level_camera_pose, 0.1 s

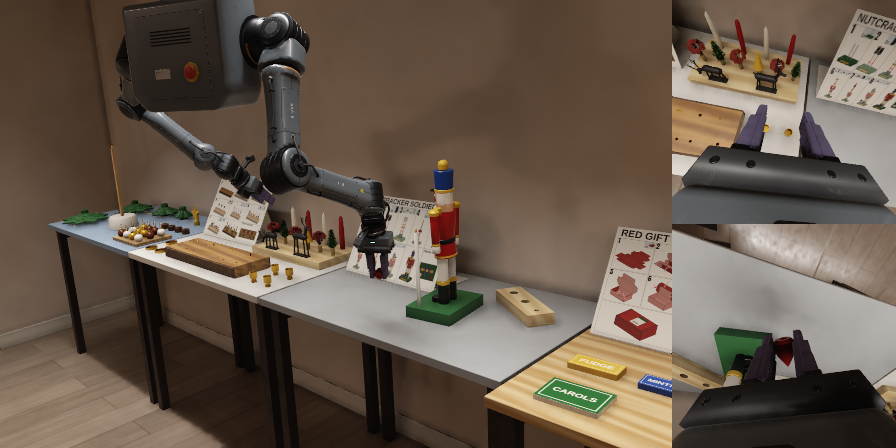R 81 586 1801, 6 99 15, -94 0 35, 27. L -282 453 2322, 52 68 52, 70 0 -71, 47. Base. Camera 1532, -2 23 97, 100 7 0
R520646700506599515406500535027 L430613831552568552570500429047 B500500500

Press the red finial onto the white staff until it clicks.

R523641700512595530407500536000 L429613831552568552570500429047
